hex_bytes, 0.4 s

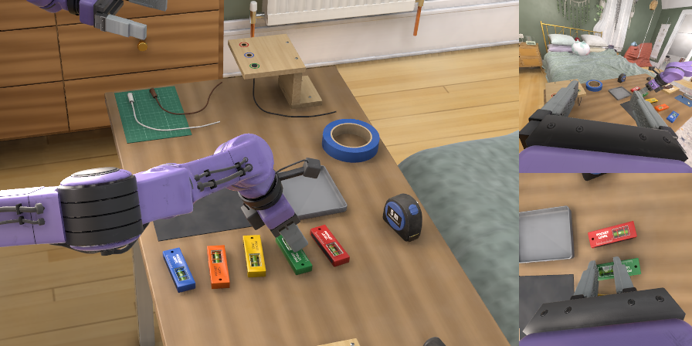R 97 1006 1073, 43 88 18, 38 0 -93, 29. L -172 797 1433, 96 10 -28, -28 5 -96, 94. Camera 1038, 2 63 78, 100 -4 0

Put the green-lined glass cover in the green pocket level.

8268036EA8008008005B7800800800800800800000
